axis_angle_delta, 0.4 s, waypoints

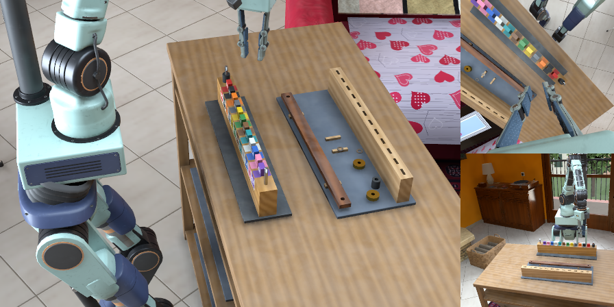R 450 164 220, 0 1 -100, -85 53 1, 30. Base. Camera 57 -1341 1169, 17 76 -63, 97 -23 -1

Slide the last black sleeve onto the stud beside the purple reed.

position: 7.9 -12.0 0.0; rotation: -0.02 -0.01 -1.00 16.5
base: 0.0 0.0 0.0
